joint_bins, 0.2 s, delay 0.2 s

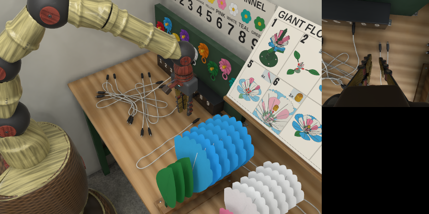R joints 15 14 28 85 4 49 -29, 630 -146 88, 9 3 -100, 20 -98 -1, 24. Torso joints 75. Camera 179 -831 919, 32 63 -71, 88 -48 -4

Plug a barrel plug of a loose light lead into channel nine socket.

128 131 129 127 128 125 128 46 128
